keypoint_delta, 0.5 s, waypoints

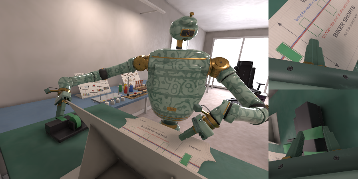R -391 332 653, 13 71 -69, -69 56 45, 43. L 228 337 506, -68 71 19, 26 0 97, 0. Base. Camera 404, 1 25 97, 100 -5 0

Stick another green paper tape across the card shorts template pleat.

R499491501486511509515488490 L500500500501500504499500496 B500500500
